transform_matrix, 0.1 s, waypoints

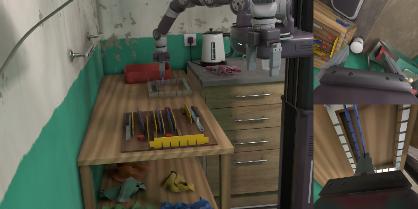R 428 -556 105, 0 1 -100, -100 0 0, 2. L 187 432 318, -1 0 -100, -35 94 0, 94. Base. Camera 560 1507 571, -4 -95 -30, -100 6 -6
right matrix: -0.001 -1.000 0.001 0.428 -1.000 0.001 0.014 -0.556 -0.014 -0.001 -1.000 0.105; gripper: 0.002
left matrix: -0.936 -0.351 -0.005 0.187 -0.351 0.936 -0.003 0.432 0.006 -0.001 -1.000 0.318; gripper: 0.094
base: 0.000 0.000 0.000

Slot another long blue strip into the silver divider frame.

right matrix: 0.003 -1.000 0.005 0.430 -1.000 -0.003 0.006 -0.561 -0.006 -0.005 -1.000 0.085; gripper: 0.000
left matrix: -0.936 -0.351 -0.005 0.187 -0.351 0.936 -0.004 0.432 0.006 -0.002 -1.000 0.318
